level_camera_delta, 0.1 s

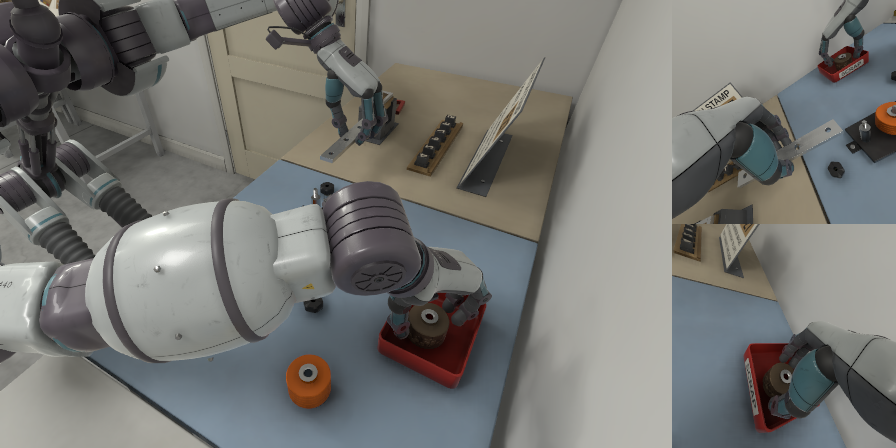R 134 476 321, 1 100 0, 93 -1 36, 65, tips 22 15 153, 33 101 155, 9 101 155. L 35 396 716, 2 100 -1, -88 2 48, 22, tips 21 -37 153, 33 -79 154, 9 -80 154. Base. Camera 1373, 0 67 74, 100 0 0

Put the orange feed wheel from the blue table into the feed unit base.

R500495500500500500501t500499500i500500500m500500500 L500500500500500500485t503470490i498515495m499514494 B500500500
